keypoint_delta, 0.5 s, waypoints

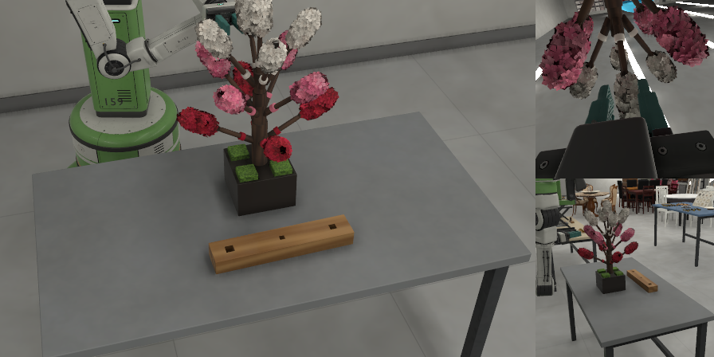R -79 902 1714, 38 -7 -92, 92 7 38, 32. Base. Camera 2005, 1 63 77, 100 -1 0

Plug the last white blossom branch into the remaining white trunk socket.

R476503571461496484535502513 B500500500
